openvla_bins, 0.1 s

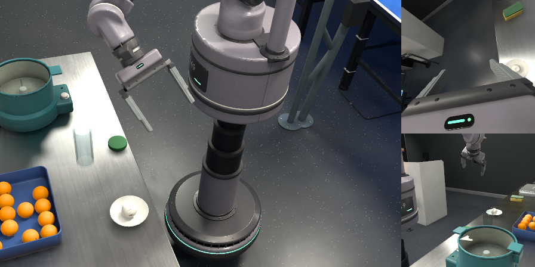R -76 -50 1179, 53 82 21, -81 57 -17, 110. Camera 1077, 9 -71 -69

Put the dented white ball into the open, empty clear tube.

128 128 128 128 128 128 255
